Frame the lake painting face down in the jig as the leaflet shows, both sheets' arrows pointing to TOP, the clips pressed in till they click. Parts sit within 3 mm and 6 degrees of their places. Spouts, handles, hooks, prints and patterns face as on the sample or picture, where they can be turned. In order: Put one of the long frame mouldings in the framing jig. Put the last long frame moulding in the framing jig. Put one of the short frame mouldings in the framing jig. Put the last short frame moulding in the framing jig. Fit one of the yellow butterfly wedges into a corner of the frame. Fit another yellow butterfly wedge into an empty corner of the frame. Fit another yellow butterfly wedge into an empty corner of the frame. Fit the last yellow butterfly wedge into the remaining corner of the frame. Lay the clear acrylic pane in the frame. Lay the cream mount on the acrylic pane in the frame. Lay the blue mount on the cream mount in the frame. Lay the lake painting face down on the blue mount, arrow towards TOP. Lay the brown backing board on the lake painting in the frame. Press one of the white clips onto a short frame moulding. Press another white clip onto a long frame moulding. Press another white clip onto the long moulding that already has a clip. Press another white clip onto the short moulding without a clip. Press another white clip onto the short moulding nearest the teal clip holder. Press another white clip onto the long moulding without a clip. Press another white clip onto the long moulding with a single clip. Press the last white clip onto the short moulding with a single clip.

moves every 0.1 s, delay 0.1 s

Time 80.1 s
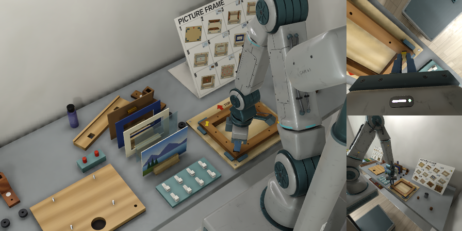C547 R552795491501600500485500401011e560650474

hold
R500504500
R499507499
R499508500
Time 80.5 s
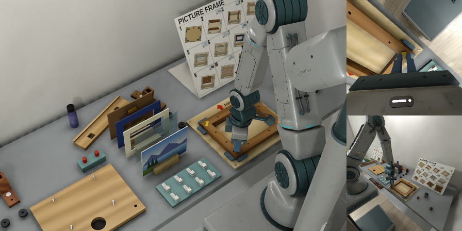C547 R552796491501600500485500401011e560652475

R499506500
R500504500
hold
hold
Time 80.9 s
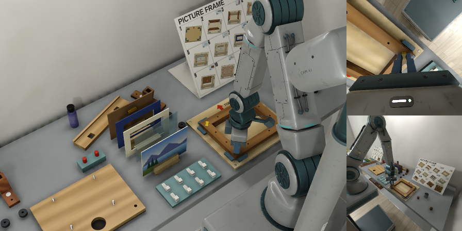C547 R551798491500600500485500401011e559652476

R500500500
R500495500
R500496500
R500500500
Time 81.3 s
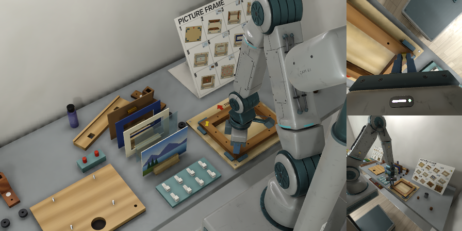C547 R551797491501600500485500401011e559652475

R500504500
R500504500
R500502500
hold
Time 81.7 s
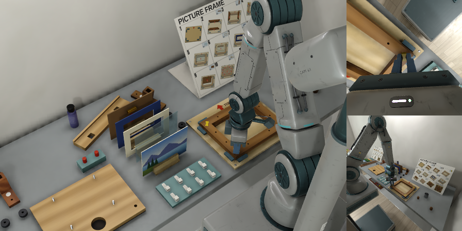C547 R551798491501600500485500401011e559653476

hold
R500501500500499501510
R500501500500499501508
R500501500500500500500
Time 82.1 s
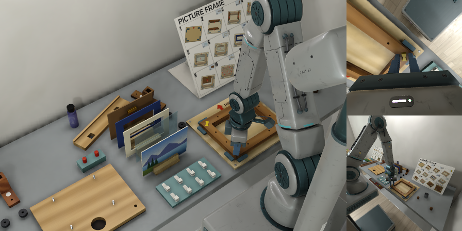C547 R551799491500600500486500401019e559653476

hold
R500497500
R501491500
R501490500
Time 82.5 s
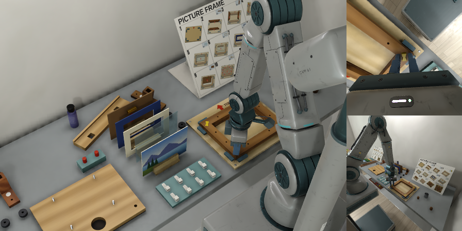C547 R551797491500600500486500401019e560652475

hold
R500499500
hold
hold
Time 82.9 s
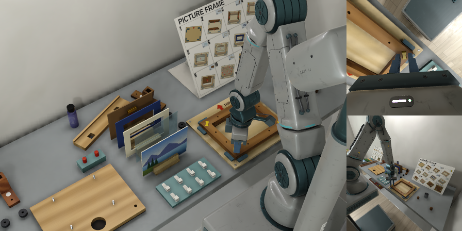C547 R552796491500600500486500401019e561651474

R500500500500500500481
hold
hold
hold
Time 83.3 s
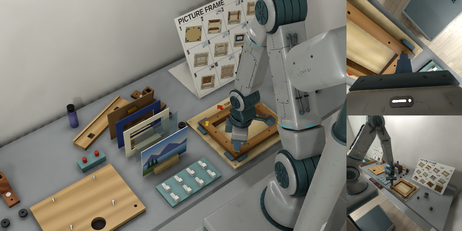C547 R552796491500600500486500401000e561651474

R500503500
R500507500
R500512500
R500514500
R500514500
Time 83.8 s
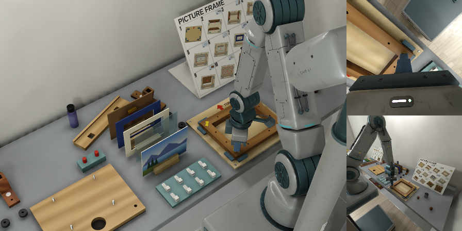C547 R552798491500600500486500401000e559653476

R499513500
R499514500
hold
R499501501500500500510
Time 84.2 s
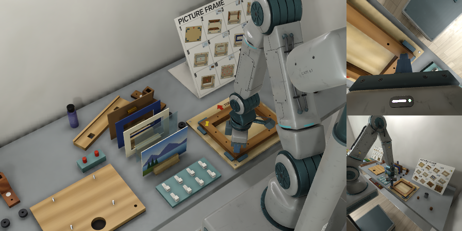C547 R552799491500600500486501401000e558653477

R499501501500500500505
hold
hold
hold
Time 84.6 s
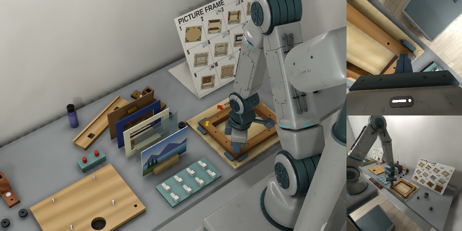C547 R551799492500600501486501401000e559653476

R500500500
R500496500500500500523
R500486500
R497474501500498500500
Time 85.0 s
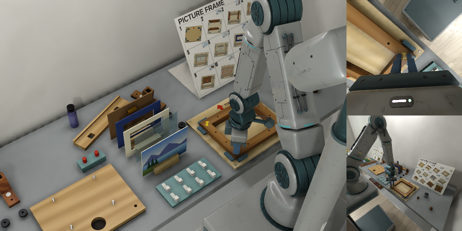C547 R551797492500600500486500401023e560651475

R489464501500495500500
R478461503500491500500
R468461505500487500500
R461464506500484500500
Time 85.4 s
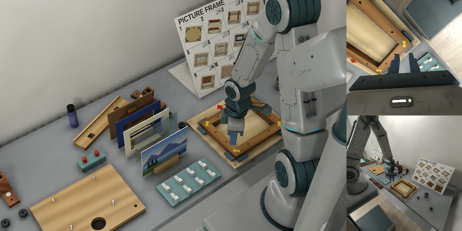C547 R544782493500600501497501400023e565643462

R458466506499483500500
R457468505499483500500
R456470506500482500500
R455473506500481500500
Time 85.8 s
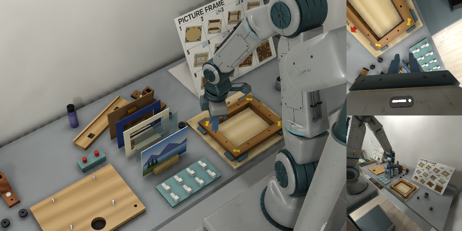C547 R527768495500600500520500402023e564640456

R453478506500481500500
R454483507499482500500
R453488507500481501500
R454491506500481501500
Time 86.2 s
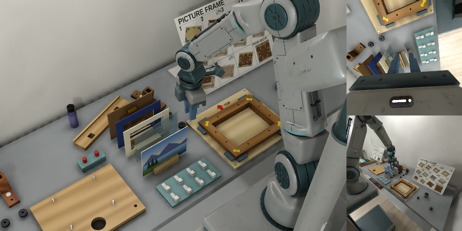C547 R508761497500600500545500411023e560642458

R456494505500482500500
R462496505500485500500
R470498504500488500500
R481498503500492501500
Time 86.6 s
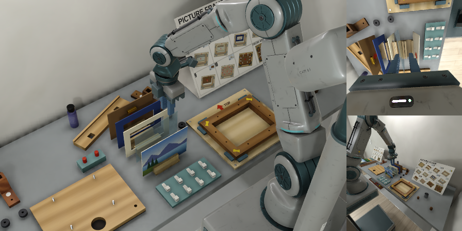C547 R492759499501600500563499423023e553646464

R491499501
hold
hold
hold
R499509500
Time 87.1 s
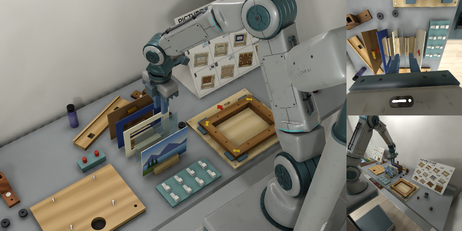C547 R490759499500600500566500425023e552647465

R498520499501500501500
R497532499502500501500
R497536499502500501500
R498533499501500501500
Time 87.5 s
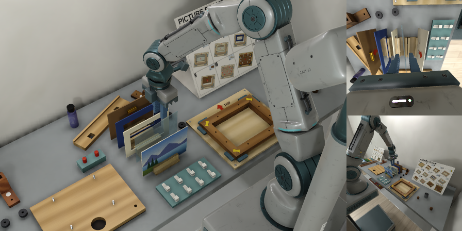C547 R489767499499600502566502425023e548651468

R499525500
R500513500
hold
hold
